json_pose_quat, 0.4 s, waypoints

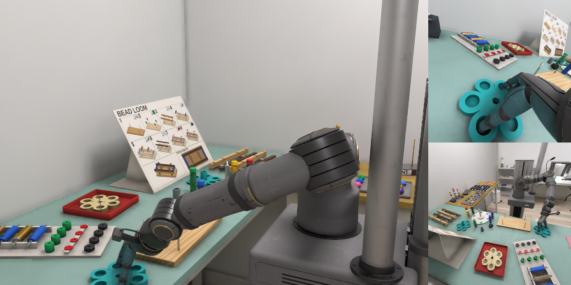R 443 255 16, 34 30 -89, 66 -75 0, 53, tips 12 -6 105, 12 84 105, 5 36 62. Base. Camera -102 894 501, 43 -87 -23, -90 -44 -1
{"arm": {"position": [0.443, 0.255, 0.016], "rotation": [0.084, -0.910, -0.344, -0.218], "gripper": 0.053, "thumb": [0.012, -0.006, 0.105], "index": [0.012, 0.084, 0.105], "middle": [0.005, 0.036, 0.062]}, "base": [0.000, 0.000, 0.000]}

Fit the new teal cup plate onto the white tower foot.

{"arm": {"position": [0.443, 0.255, 0.015], "gripper": 0.042, "thumb": [0.012, 0.003, 0.105], "index": [0.013, 0.075, 0.106]}}
